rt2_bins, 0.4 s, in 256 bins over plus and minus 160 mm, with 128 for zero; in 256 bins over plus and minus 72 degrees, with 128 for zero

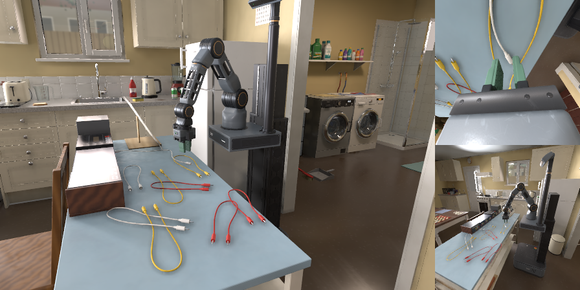R 396 146 75, 0 -1 -100, -92 -38 0, 22. Base. Camera 746 1391 472, -37 -89 -28, -92 38 1

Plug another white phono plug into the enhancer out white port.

0 125 137 127 128 128 153 196 128 128 128
